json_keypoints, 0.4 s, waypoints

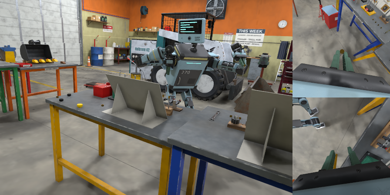R 377 -358 1006, 0 -1 -100, 99 -14 0, 40. L 579 262 1125, 70 1 -71, 1 -100 0, 11. Base. Camera 2047 -1000 1269, -93 25 -27, 25 97 6
{"right": {"points": [376.3, -356.8, 1126.4, 347.0, -353.3, 1006.3, 406.5, -361.7, 1006.6]}, "left": {"points": [495.0, 260.6, 1210.3, 579.1, 246.0, 1124.5, 578.7, 277.4, 1124.5]}, "base": [0.0, 0.0, 0.000]}

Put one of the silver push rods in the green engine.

{"right": {"points": [376.3, -357.1, 1126.5, 346.9, -353.6, 1006.4, 406.3, -362.0, 1006.6]}, "left": {"points": [494.6, 260.2, 1210.7, 578.7, 251.4, 1125.0, 578.5, 271.4, 1125.1]}, "base": [44.2, -68.5, -0.176]}
